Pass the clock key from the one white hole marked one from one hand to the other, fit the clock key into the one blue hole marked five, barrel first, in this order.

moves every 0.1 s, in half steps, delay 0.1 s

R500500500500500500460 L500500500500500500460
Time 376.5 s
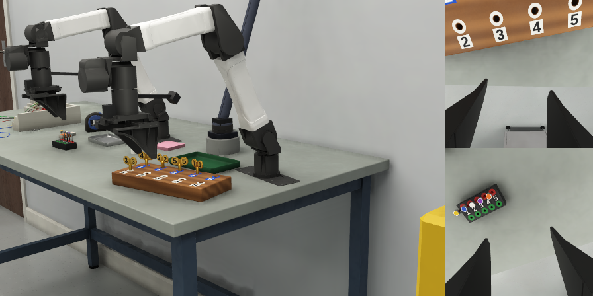C513 R376582721503600501554499416075 L455584597502600502554501416075

R505498489496494500460 L504498502502494501460
R514496473490484502464 L511494505508484502460
R524494456484474501500 L517490511513474502477
R536492442479466503500 L520488513516466504500
R543490434477462502500 L521484515516462504500
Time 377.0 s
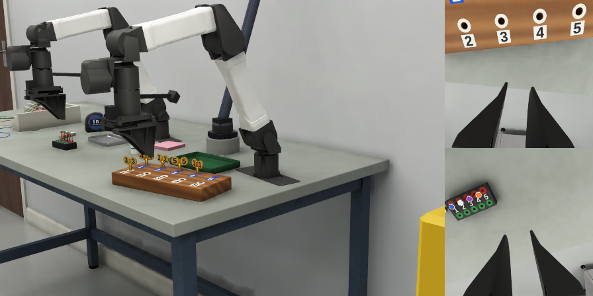C513 R378583716503600495562494422028 L457584598501600507562505422028

R543488432476460503500 L520484517517460506500
R543490434476462503500 L519484516515460505500
R543490437477462502500 L519486516515460505500
R545492433477460502500 L516488513517460506500
R548494432477460502500 L514490512517460506500
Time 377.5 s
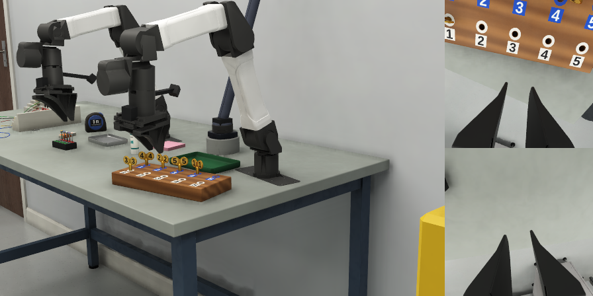C513 R387581701506598480582484446028 L460581601494598519583516446028

R546496431477460502500 L512490511516460508500
R541496433477460502500 L512488511514460507500
R540498431477460502500 L514488512514460507500
R540504426477460502500 L516488513517460506500
R541508424477460502500 L517488515517460506500
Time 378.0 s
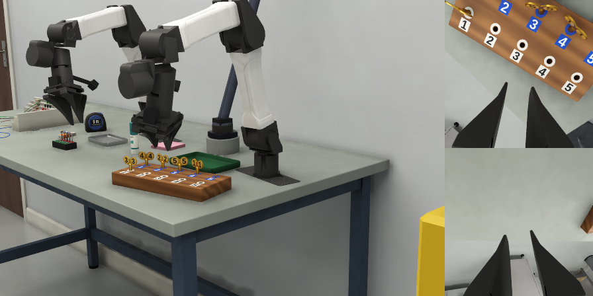C513 R396581686513593467595478476028 L463580603483595527594524476028

R540512422478460500500 L517488515517458506500
R541510424478460500500 L515488514517460506500
R543508425478460500500 L516490513517460506500
R543504428478460500500 L514492512517460506500
R543504428478460500500 L514492512517460506500
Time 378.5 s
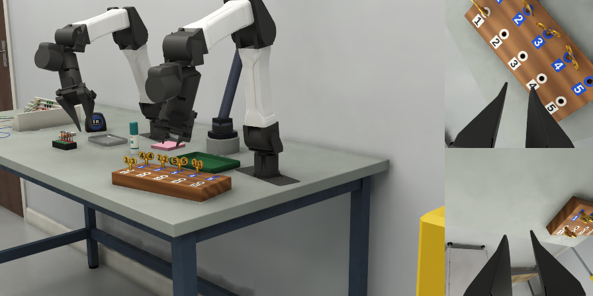C513 R406583671524587458597477509028 L467578606470590532595528510028

R543502430475460501500 L515492510517460506500
R544502431475460501500 L515490510517460506500
R544504431478460500500 L516492513517460506500
R547510430478460500500 L518492514517460506500
R548514432478460500500 L518494514517460506500
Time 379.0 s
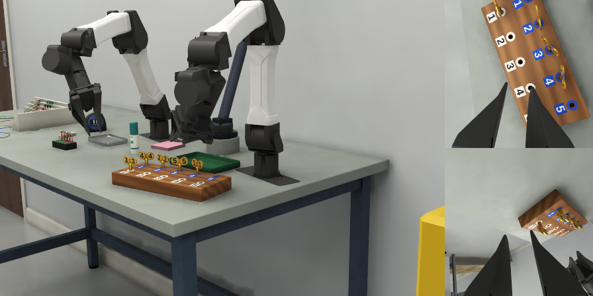C513 R415583656538580453589482542028 L471577608457584532586528542028

R551514434478460500500 L517494511515460505500
R552516437478460500500 L515494510517460506500
R554520442480460499500 L517492511517460506500
R552522446481460497500 L517494511517462506500
R551522448480462499500 L517494511517464506500
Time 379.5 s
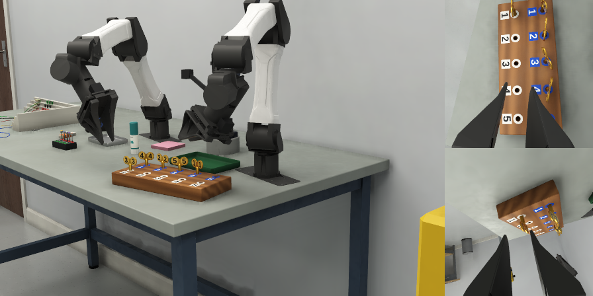C513 R426586644551573455572492568028 L475576610445579527568523570028

R545520456483468498500 L513496509513470505500
R538516465485474499500 L510498507511476505500
R524512474489484499500 L505498507507484504500
hold
R509506491
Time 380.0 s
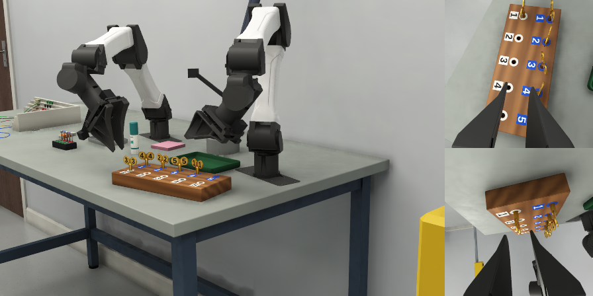C513 R433589636560568457558500581028 L477576612438576522552518583028

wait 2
R508510488
R508516484499500502500
R515522479501500503500
R523530473500500504500
R526534471500498504500
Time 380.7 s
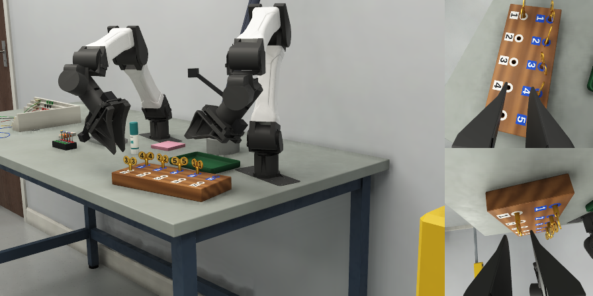C513 R434590635559569457558501581028 L477575612438576522552518583028

R523534472
R519532480503500504500
R514530487504500502500
R509522491
R506516492
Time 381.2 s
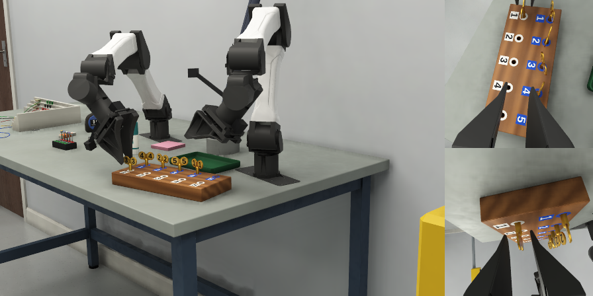C513 R439596631558570459557501582028 L477575612438576522552518583028

hold
R503512495
R502512496502500501472
hold
hold
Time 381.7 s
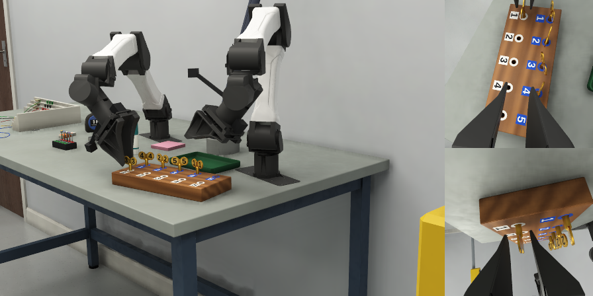C513 R439597630558570459557501582017 L477575612438576522552518583028

hold
hold
hold
R496500498 L495496502501502503500
R494488499 L492492503503506504500
R496478500500500500500 L488492501503508504500
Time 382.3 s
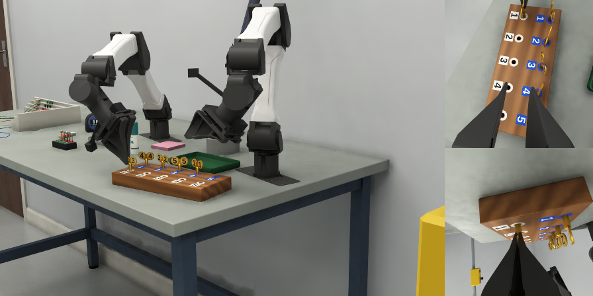C513 R439596630558570459557501582001 L477575612438575523553518583028

R496468500 L487490500503508504500
R507446499497500501500 L487488500502508505500
R522418493493500505500 L487488500504508506500
R542418483489504508500 L487490500504508506500
R568424472485504508500 L487492498503508504500
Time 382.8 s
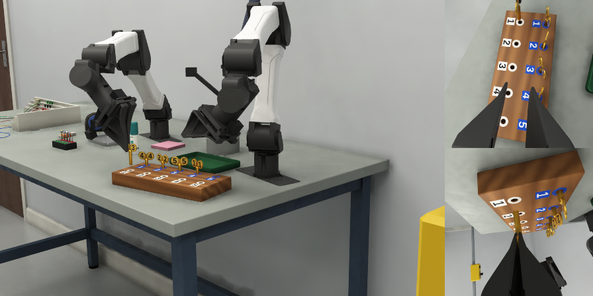C513 R440586629557570458557503582001 L475575613439574529557516581028

R590438460482502509500 L489492499503506504500
R597452451479502510500
R593468449479504510500 L494494499
R585484451482504509500
R566492462
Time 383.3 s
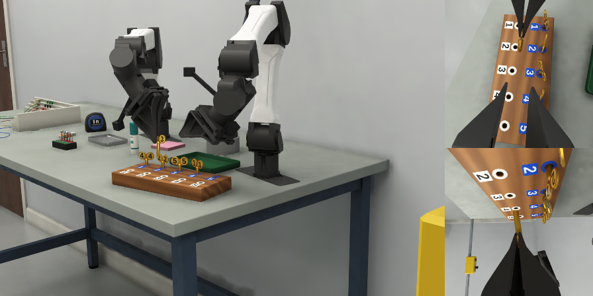C513 R460580621551570450559514580001 L474574612439573531559515579028

R548500473491502504500
R531506480
hold
R506514492
hold
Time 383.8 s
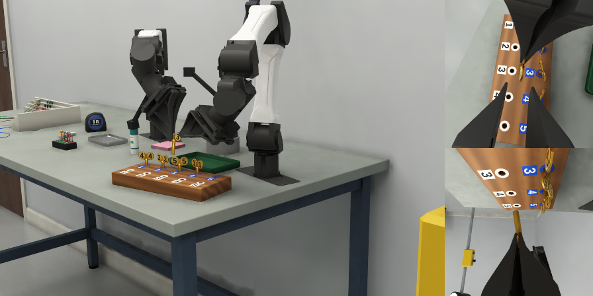C513 R468578617549568446559519578001 L474574612439573531559515579028

hold
L488498505
L482504513501500503500
L475508519
L475510523
L478506520
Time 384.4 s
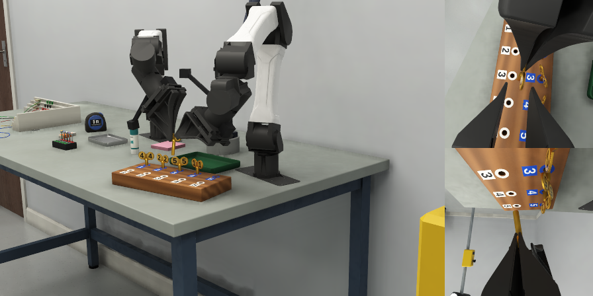C513 R468578617549568446559519579001 L471576614439573531559516579028

L485502517
L490500511
hold
hold
hold
L497498505503500504472
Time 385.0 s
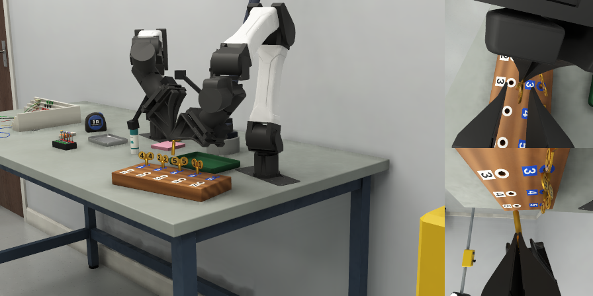C513 R468578617549568446559519579001 L469577616439573531559516579028

hold
hold
hold
hold
hold
R504510497501500498527
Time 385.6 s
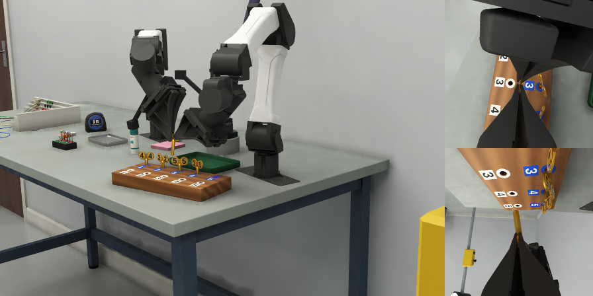C513 R468578617549568446559520578001 L469577616439572532559515579002

hold
hold
R505512498503500499500
R497504501500500500500 L504498500502500501500
R488490505498500499500 L516498495503498499500
R482482513496498498500 L530498489505496496500
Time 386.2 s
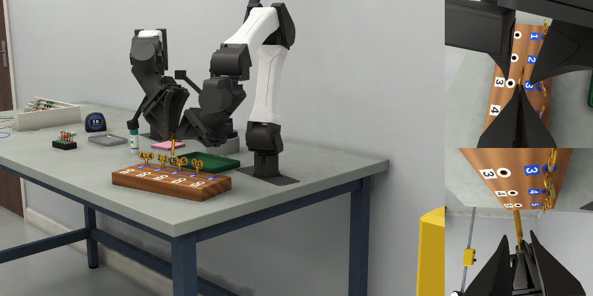C513 R467578617549568445559520578028 L469577616439572531559515579002

R469478522 L547498479507494495500
R457470527 L565496475508494493500
R449466530 L578496470511492492500
R446466535 L582502472512492490500
R443474541 L577514476513492491500
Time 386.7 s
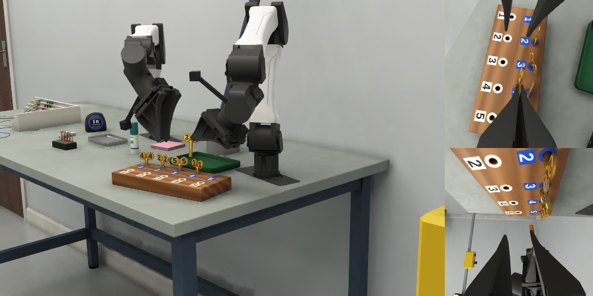C513 R460579622549569446559519578028 L481577613441573534555507583002

R445482542496498500500 L562530484510494494500
R452486536 L540542491
R464486531 L523544498
R475488528498498499500 L513538505
R486488520 L507526504
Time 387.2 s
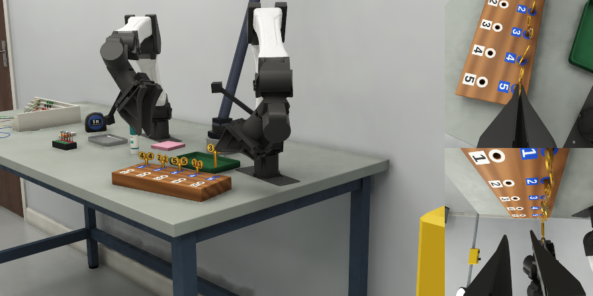C513 R449577630549568446559520578028 L493583609442573535552500586002

R494486512
R498486508498500499500
L503506504
hold
L500504504
L495500504502498501500
L493498505
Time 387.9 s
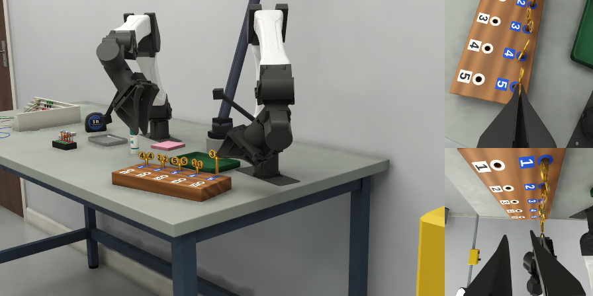C513 R447578632549569446559519579028 L493586609442573535552500585002

L493500505
L493502505500498500500
L494504504
hold
L495500502
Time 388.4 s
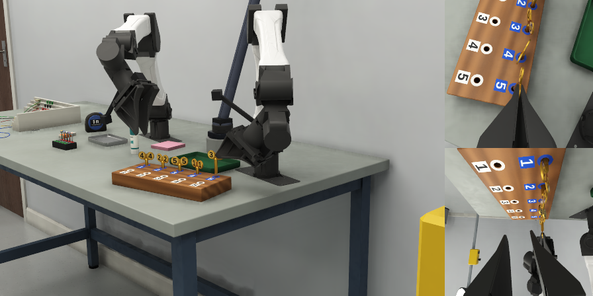C513 R447578632549569446559520579028 L492586610442573536551498586002

hold
L496498503501498503500
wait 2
L498504499
L499510497498498504500
L499512497
L498514499
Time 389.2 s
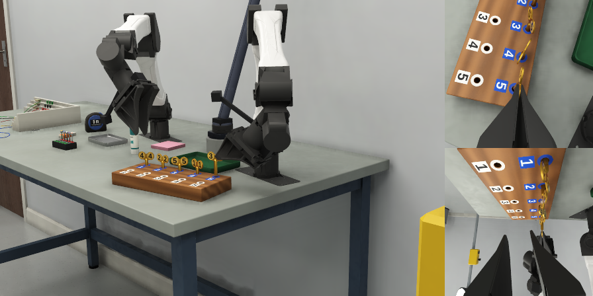C513 R447578632549569446559520579028 L492587609442574535551499586002

L496514500503500504500
L494514504504500502500
L495516502
L496520503
L496522503
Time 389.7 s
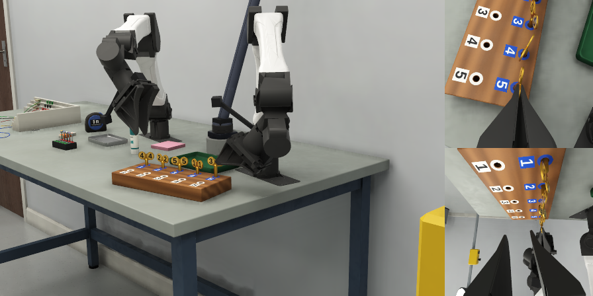C513 R447578632549569446559520579028 L492590609442573535551499586002

L494518504
hold
hold
L495506502503500504527
hold
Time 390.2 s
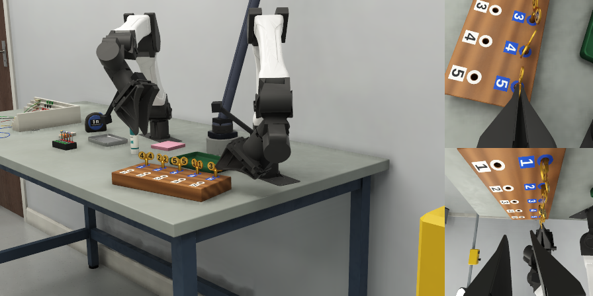C513 R447578632549569446559520579028 L492593609442573535551499586002

hold
hold
L498500504
L509492496500500500500
L521480486498500499500
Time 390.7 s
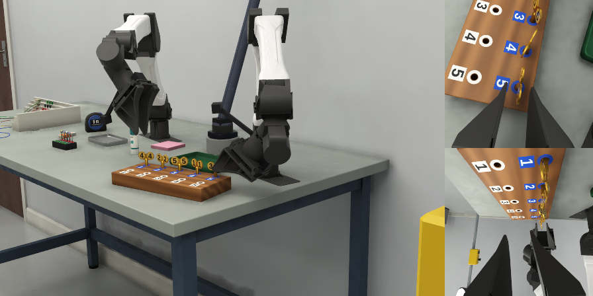C513 R447578632549569446559520579028 L492593609441573535551499586029

L540464471
L554454460496500498500
L559450458
L557450464498500499500
L543460473495498497500
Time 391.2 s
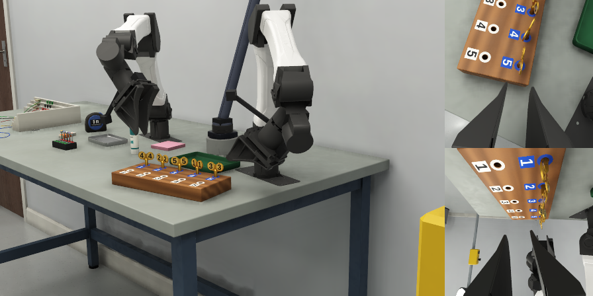C513 R447578632549569446559520579028 L502584603442574534550500586029

L529472483490498497500
L515486492
hold
L505494498496500498500
L505494498
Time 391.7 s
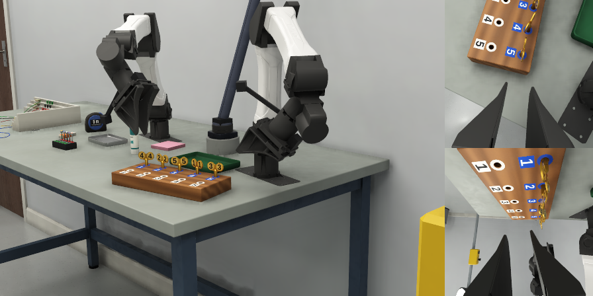C513 R447578632549569446559520579028 L506581600442575531549502587029

hold
hold
hold
hold
hold
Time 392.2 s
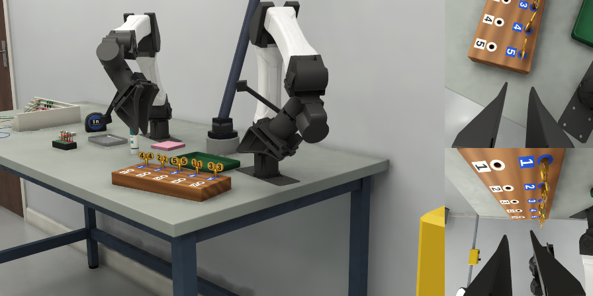C513 R447578632549569446559520579028 L506580600441575531549502587029

hold
hold
hold
hold
hold
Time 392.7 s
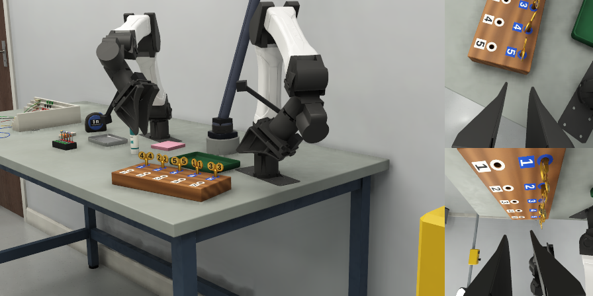C513 R447578632549569446559520579028 L506580600441575531549502587029

done
